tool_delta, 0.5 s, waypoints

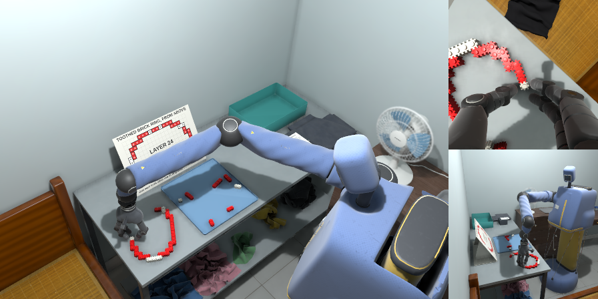R -343 1503 1034, -3 100 -3, -97 -2 23, 22, tips 0 -23 177, 15 22 178, -15 22 178. Base. Camera 2320, 2 69 72, 100 -3 0

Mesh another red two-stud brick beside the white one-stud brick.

R412347476502499486501t500499500i500500500m500500500 B500500500
